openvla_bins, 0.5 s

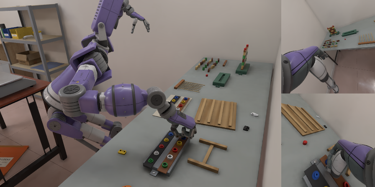R 174 179 812, 9 90 43, 99 -3 -14, 0, tips 16 40 103, 20 50 104, 7 44 66, -10 41 59. L -3 -453 1491, 7 90 43, -99 11 -9, 96, tips 15 12 123, 21 -106 124, 4 -106 125, -13 -107 122. Camera 541, -6 -90 -43

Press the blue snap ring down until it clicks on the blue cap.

127 105 117 128 128 128 0 127 123 132 127 133 131 128 127 135 128 127 134 128 128 128 128 128 128 255 128 128 128 128 128 128 128 128 128 128 128 128
